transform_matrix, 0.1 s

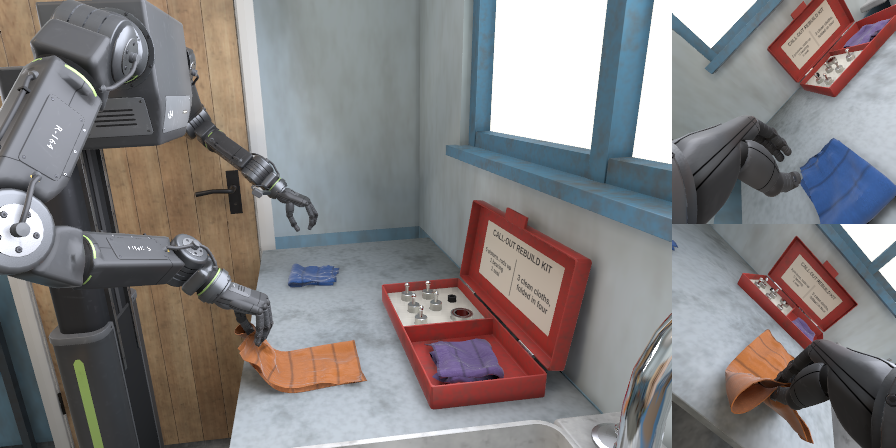R 253 -180 87, 11 0 -99, 99 4 11, 0, tips 13 31 105, 18 42 106, 3 40 106, -11 38 103, -23 39 92. L 353 288 151, 14 -3 -99, -98 17 -14, 23, tips 13 -22 104, 17 -57 105, 3 -57 105, -11 -57 102, -23 -58 92. Base. Camera 348 -926 514, 8 96 -28, 99 -9 -5
right matrix: -0.038 0.994 0.106 0.253 0.999 0.038 -0.001 -0.180 -0.005 0.105 -0.994 0.087; gripper: 0.000; thumb: 0.013 0.031 0.105; index: 0.018 0.042 0.106; middle: 0.003 0.040 0.106; ring: -0.011 0.038 0.103; little: -0.023 0.039 0.092
left matrix: -0.171 -0.976 0.137 0.353 -0.985 0.169 -0.027 0.288 0.003 -0.140 -0.990 0.151; gripper: 0.023; thumb: 0.013 -0.022 0.104; index: 0.017 -0.057 0.105; middle: 0.003 -0.057 0.105; ring: -0.011 -0.057 0.102; little: -0.023 -0.058 0.092
base: 0.000 0.000 0.000

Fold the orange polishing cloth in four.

right matrix: -0.038 0.996 0.079 0.259 0.999 0.038 0.002 -0.179 -0.001 0.079 -0.997 0.088; thumb: 0.014 0.046 0.099; index: 0.017 0.034 0.103; middle: 0.004 0.036 0.103; ring: -0.011 0.039 0.103
left matrix: -0.171 -0.976 0.137 0.353 -0.985 0.169 -0.028 0.288 0.004 -0.139 -0.990 0.151; thumb: 0.013 -0.021 0.104; index: 0.018 -0.057 0.105; middle: 0.003 -0.056 0.105
